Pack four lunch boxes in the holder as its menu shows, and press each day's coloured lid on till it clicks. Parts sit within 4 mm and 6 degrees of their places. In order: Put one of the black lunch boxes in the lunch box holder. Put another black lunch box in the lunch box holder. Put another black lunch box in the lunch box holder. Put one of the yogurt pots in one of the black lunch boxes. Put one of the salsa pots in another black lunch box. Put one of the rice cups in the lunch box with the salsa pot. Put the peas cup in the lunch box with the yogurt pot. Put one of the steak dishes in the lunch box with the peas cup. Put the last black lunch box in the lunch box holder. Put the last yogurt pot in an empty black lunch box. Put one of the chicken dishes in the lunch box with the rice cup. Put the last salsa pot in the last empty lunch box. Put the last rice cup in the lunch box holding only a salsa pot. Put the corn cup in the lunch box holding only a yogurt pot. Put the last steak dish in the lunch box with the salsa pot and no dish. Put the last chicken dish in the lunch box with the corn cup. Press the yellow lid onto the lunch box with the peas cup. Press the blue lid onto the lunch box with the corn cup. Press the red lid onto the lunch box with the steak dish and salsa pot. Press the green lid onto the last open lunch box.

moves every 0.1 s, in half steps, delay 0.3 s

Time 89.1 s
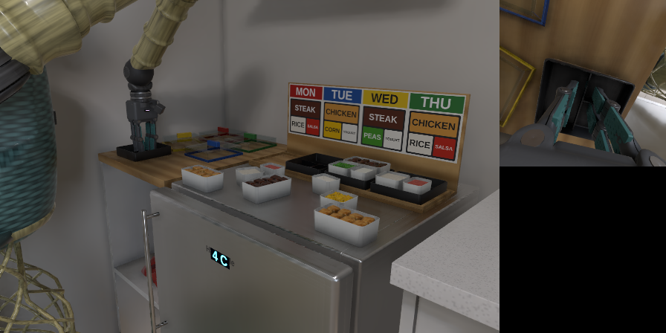C516 R418573559500600500429500429028e477443482

R500500500500500500472
hold
hold
hold
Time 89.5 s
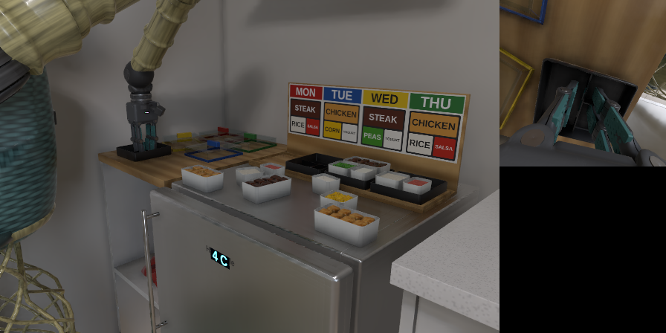C516 R418574559500600500429500430027e477444483

hold
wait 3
R508478496
R522456493
R543440488
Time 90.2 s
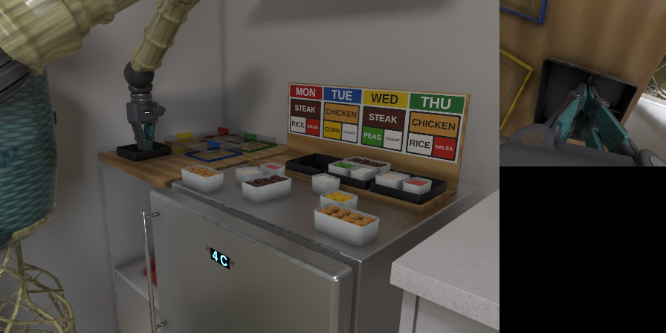C516 R418574559500600500429500430002e477444483

R561436481e541474440
R583448477e554484433
R600468473498502500500e556494433
R606478474e554498433
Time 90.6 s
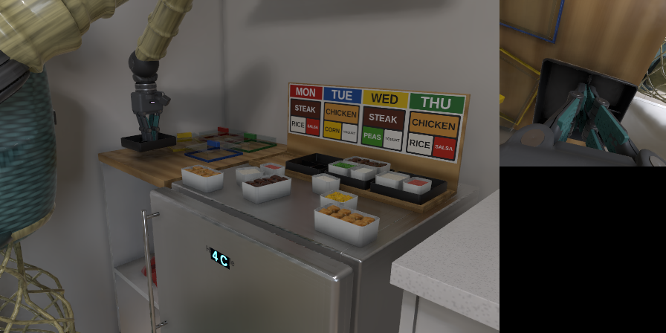C516 R423567557500600501429500429002e480439477

R606482472e552500431
R604486472e550504433
R606492470500502498500e546508436
R608496470e543510438
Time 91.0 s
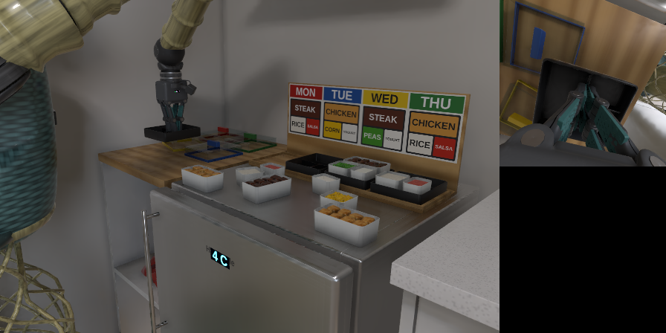C516 R443558552499600500429500430002e492437461

R608498472e541514438
R606500472e537514442
R608502472e537518444
R608504472500502500500e535520446
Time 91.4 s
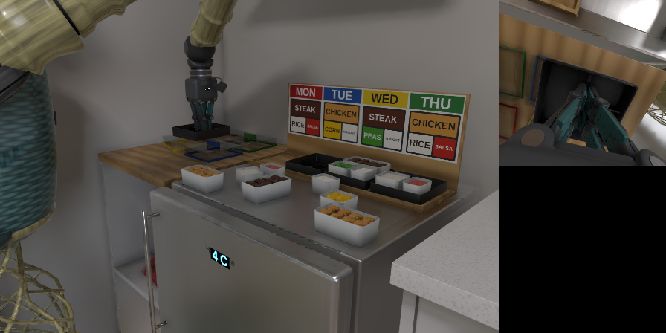C516 R466556545500600500428500431002e502439447

R606510472e531522450
R606514472e529524454
R604516472e526526459
R598516473500502498500e524526463
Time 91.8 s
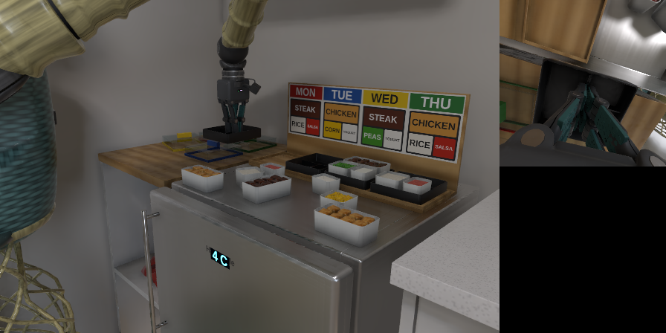C516 R492557538499600500427500431002e510443434

R589516477e522526469
R573514480e517522477
R557512485e513518481
R537508490
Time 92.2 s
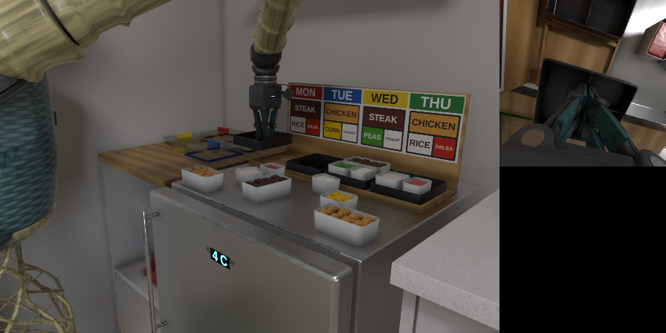C516 R514561532499600500427500432002e516449424

R522504493
R510502499
hold
R500500500
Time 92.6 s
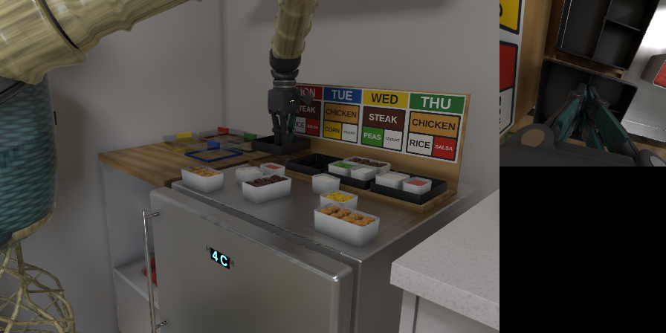C516 R525563529500600500427500432002e519453420

hold
hold
hold
hold
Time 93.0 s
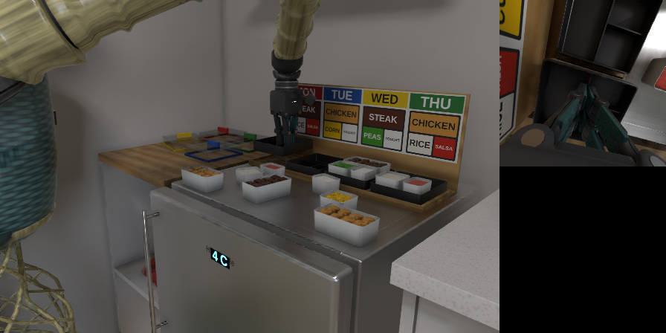C516 R526564529500600500427500432002e520453420

hold
hold
R498498502
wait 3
R498504500
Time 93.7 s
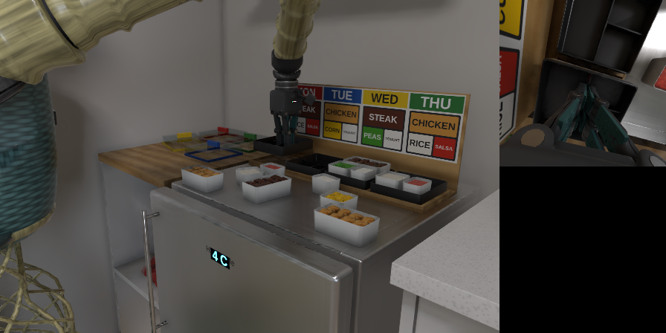C516 R526563529500600500427500432002e520453420

R498510500
R498520500
R498526500
R500528500
R500526500
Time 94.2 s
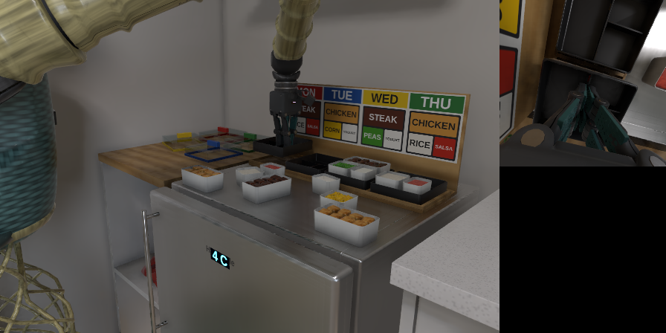C516 R526564529500600500427500432002e520453420

R500522500
R500518500e504512504
Re504510500
hold
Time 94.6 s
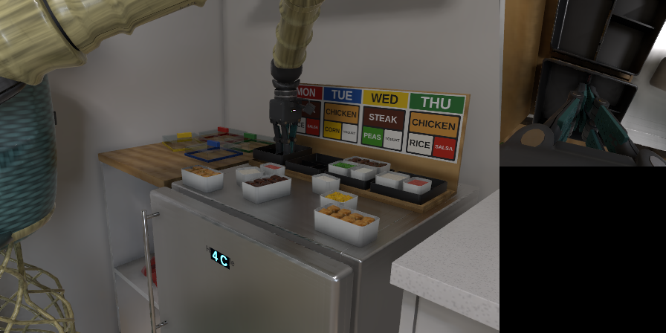C516 R525570529500600500427500432002e520456422

hold
R498500500500502500540
R498500500500502500540
R500500500500500500540
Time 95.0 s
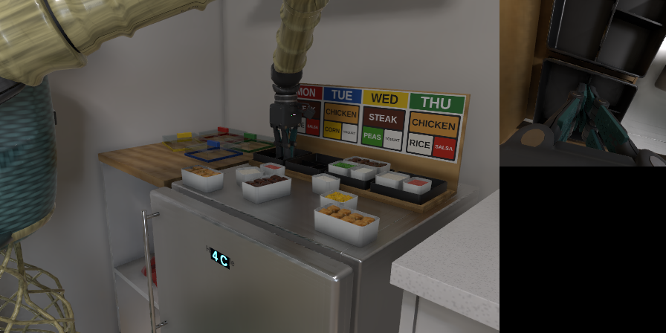C516 R526573529500600500427500432002e521458422

R500500500500500500527
hold
hold
hold
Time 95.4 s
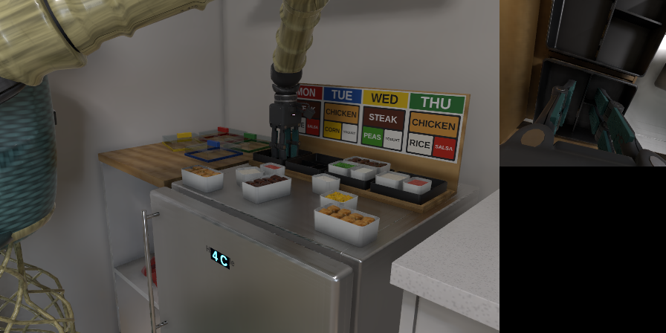C516 R525573529500600500426500432045e521457422

hold
R498470502
R500442498
R505432478e494466464
R511440455500502500500e499472444
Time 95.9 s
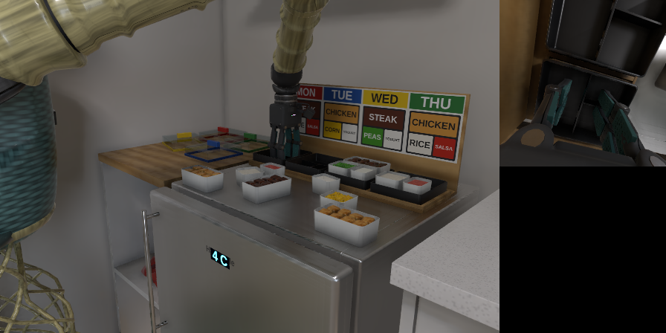C516 R526573529500600500426500432050e521457422

R520460431500506500500e504480426
R527478415498508500500e505484416
R527492407498508500500e505490412
R527494405500508500500e503494410
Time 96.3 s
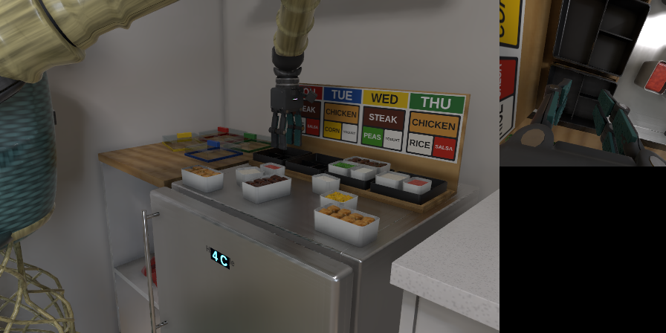C516 R527560524500600500426500433050e520451415

R527494405500506502500e499494410
R527496405498506502500e497500410
R527498407498508500500e497506412
R527502409498508500500e495508414
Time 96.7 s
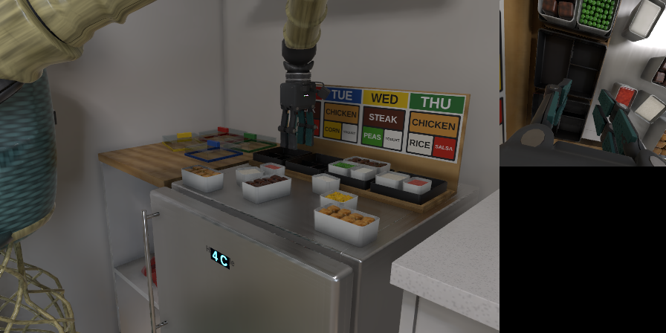C516 R532557505500600500422501437050e520448396

R527504411500506500500e493508417
R522508421500506500500e492512429
R518508435498506500500e491510443
R515506451498504500500e492508456
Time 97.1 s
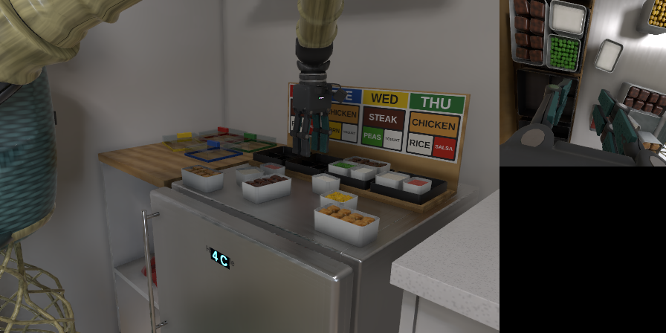C516 R538557484500600500419500442050e519449376

R510504466e496506472
R505504480498502500500e499504484
R502504492
R500502498
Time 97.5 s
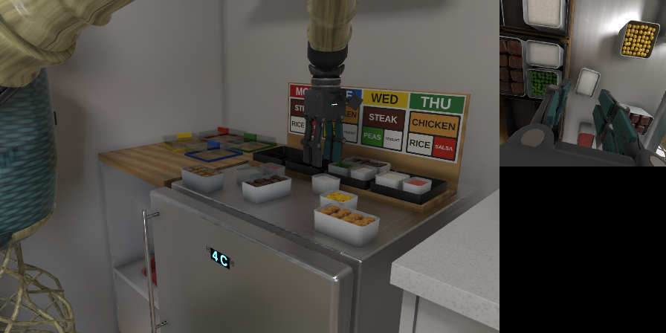C516 R542558471500600501417500445050e517451362

hold
hold
hold
hold
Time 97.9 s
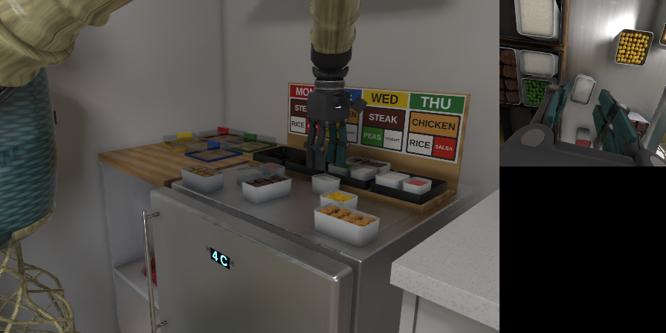C516 R543559467500600500416500445050e517452360

R500508500
R500520500
R500536500500498500500
R500544500
R500536500
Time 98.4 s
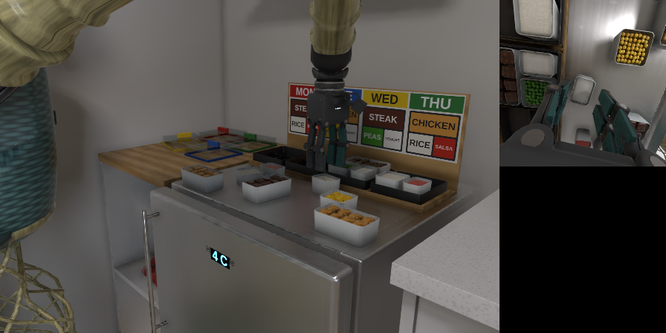C516 R543560467500600500416500445050e517452360

R498524500
hold
R498502502
hold
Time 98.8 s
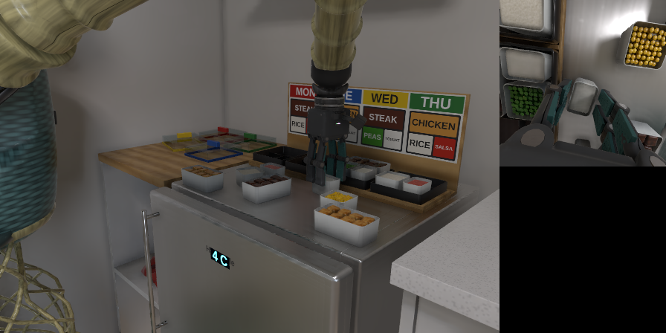C516 R544568467500600500417500445050e519455363

hold
R500500500500500500488
hold
hold
hold
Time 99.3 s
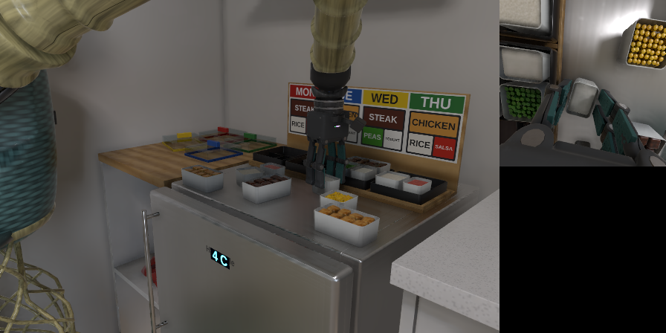C516 R543569467500600500417500445050e519455363

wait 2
R498484500e496500492
R498466500e493494488
R500446502500502500500e489484485
R500432504500504500500e487476487
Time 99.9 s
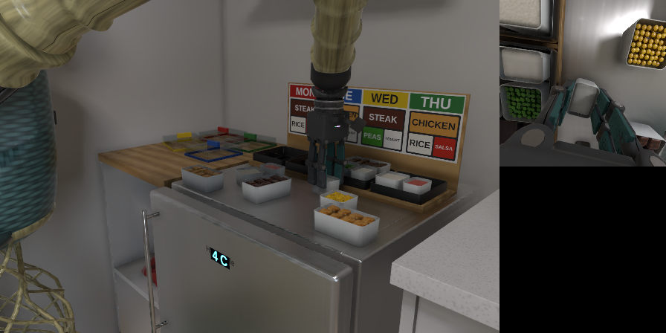C516 R543569467500600500417500445039e519455363

R499430512500514500500e486470495
R499436518500524500500e488468507
R501452524500532500500e491472518
R501470526500534500500
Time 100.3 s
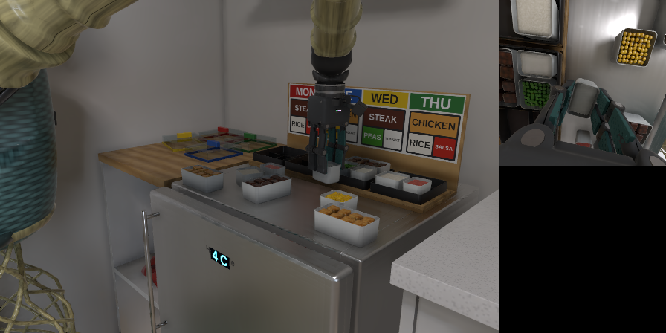C516 R543559467500600500416500446039e517452360

R500486528500536500500
R501496526500536500500
R499500526500536500500
R501500526500536500500e502490530
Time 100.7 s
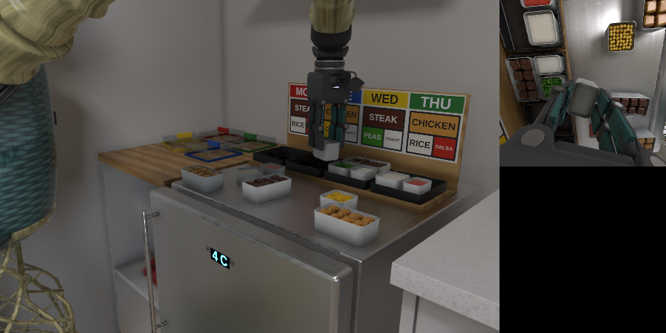C516 R544548472500600500406500465039e515446363

R501502526500536500500e502492532
R501504526500534500500e500490532
R500502528500534500500e498488532
R501500526500536500500e498488532
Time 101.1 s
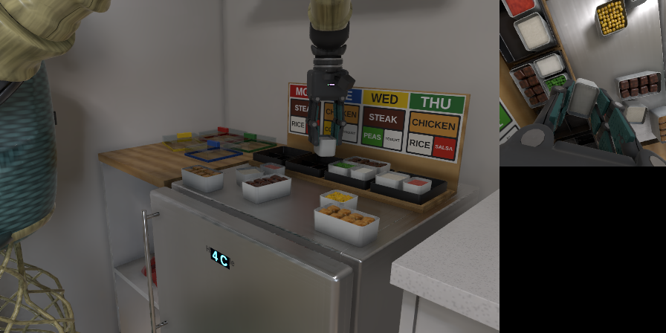C516 R544548477500600500400500492039e515443370

R499502526500536500500e498488532
R499504526502536500500e498490532
R501504526502536498500e496490534
R501504526500536500500e496490536
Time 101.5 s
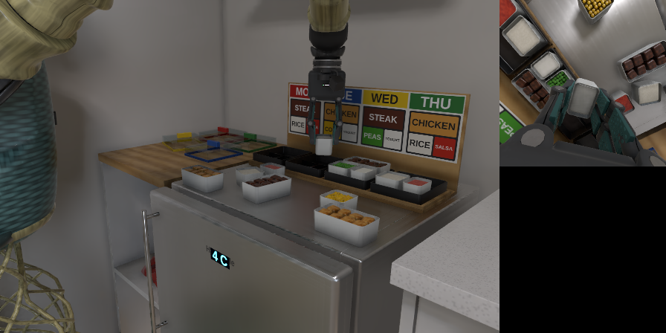C516 R544549483500600500402500519039e515440377

R500504528500536500500e498490536
R501506526500534500500e498492536
R501514524500532500500e498494536
R499522522500530500500e500500534
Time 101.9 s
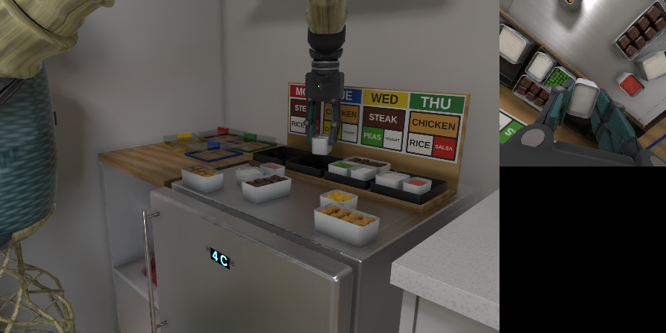C516 R544550488500600500410500544039e514438385

R499526520500524500500e502504530
R499528514500520500500e503506526
R501520510500514498500e503504518
R500512506502508498500e501502510
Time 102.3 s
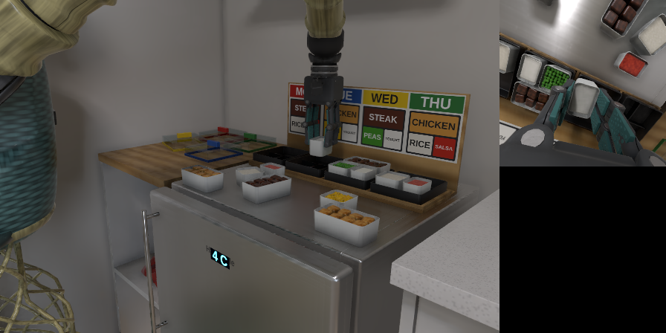C516 R545553494500600500424500565039e514437393

R498506504502504500500
hold
hold
R500500500
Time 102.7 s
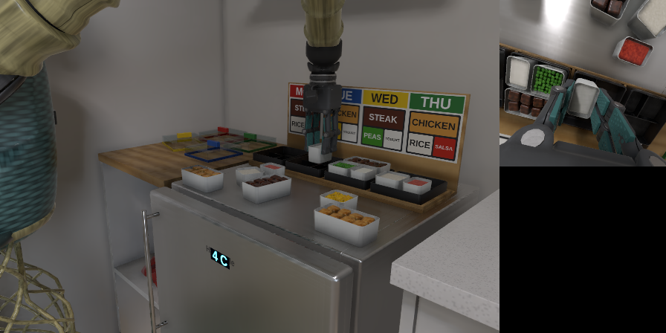C516 R545558496500600500432500573039e515438397

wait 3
R500502500
R502508498
R500518498
R500522500
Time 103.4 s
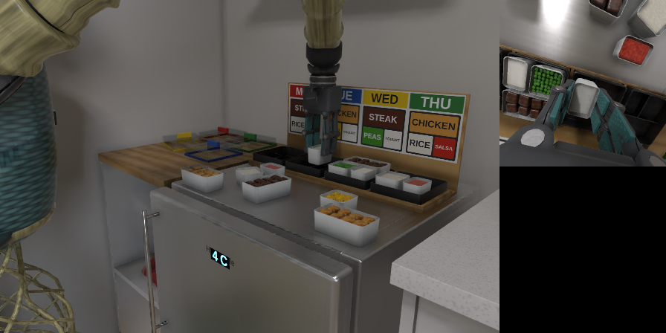C516 R545559496500600500432500573039e515438397

R500522502
R500520500
R498518500
R498516500
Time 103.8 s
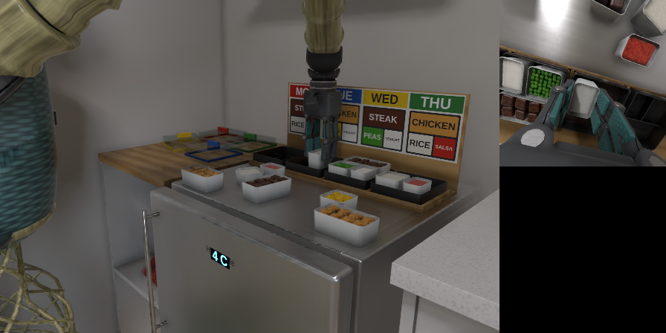C516 R545562496500600500432500573039e516440398

hold
R500502500
hold
hold
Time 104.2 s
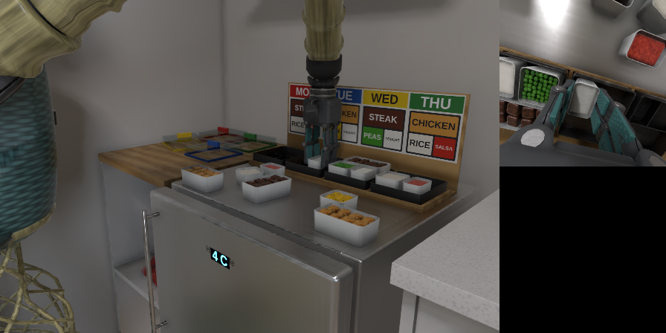C516 R545566496500600501432500573039e516441400

R500502500498500500510
hold
hold
hold
R498498500
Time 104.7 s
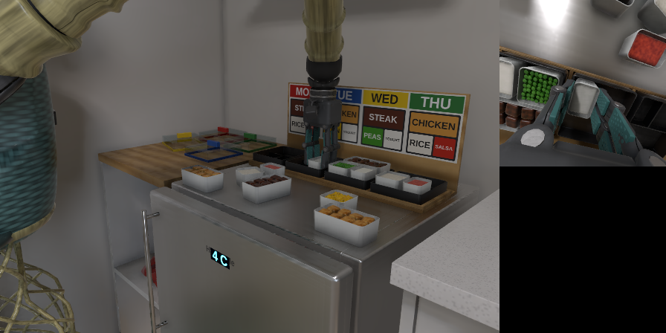C516 R545566496500600500432500573041e516441400

hold
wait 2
R500480500e499496488
R500462500e495490484
R498464500
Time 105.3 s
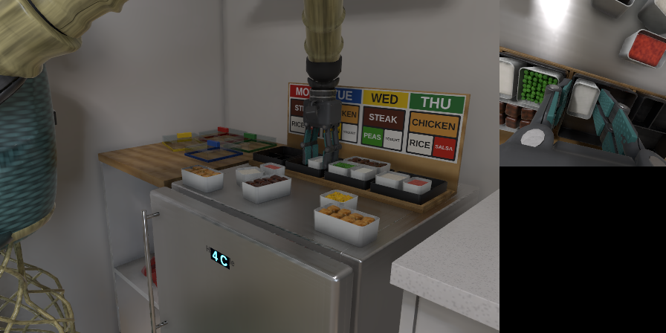C516 R545567496500600500432500573050e516441400

R498480502
R500492502
hold
hold
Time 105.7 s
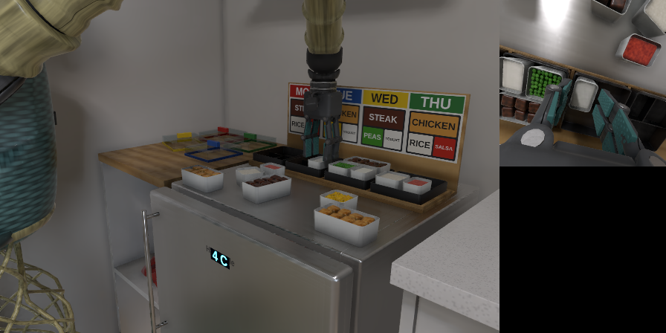C516 R545561496500600500432500573050e515439398

hold
R499496480500500500540
R499494452500500500540
R498494422502500500540e494490426
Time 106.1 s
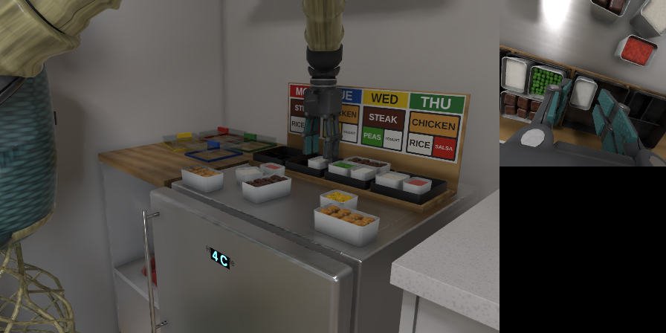C516 R545560496500600500432500573050e515439398

R497496402500500500537e491494405
R496498392e488496397
R496500390e484498397
R496502390e482502397
